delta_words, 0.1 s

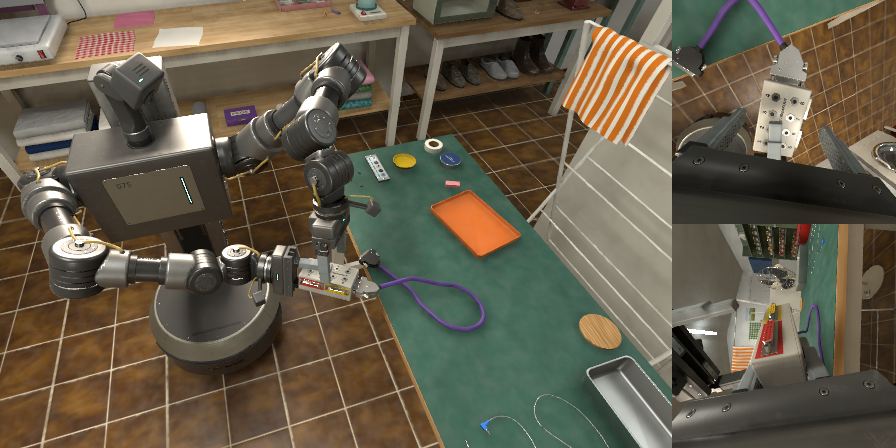R -24 730 499, 99 1 -15, -5 96 -28, 41. L -7 677 500, 4 95 -29, -30 -27 -91, 102. Camera 859, 0 74 67, 100 0 0

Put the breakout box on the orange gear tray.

R up 2 tipaway 0 close 10 L down 25 near 7 tipaway 1
